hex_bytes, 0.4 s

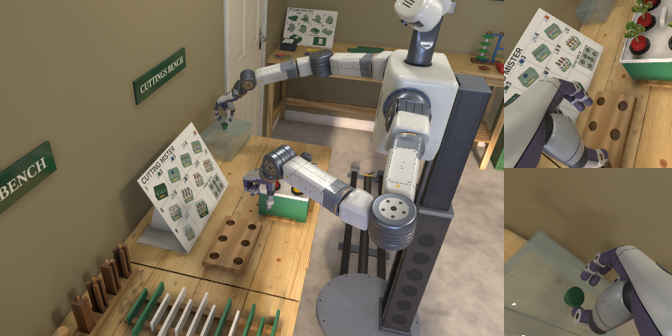R -106 822 1694, 0 100 0, -94 0 34, 39, tips 15 20 124, 24 74 126, 6 73 125, -9 40 66, -22 39 59. L 48 750 993, 0 100 0, 49 0 -87, 65, tips 15 -7 125, 24 -87 126, 6 -87 125, -10 -41 66, -21 -39 59. Base. Camera 1771, 1 54 84, 100 -2 0

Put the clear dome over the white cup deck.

7F77FE99B80080080098C800800800800800800800800800800800800800800800800800800800800800515800800800800800800800800800800800800800800800800800800
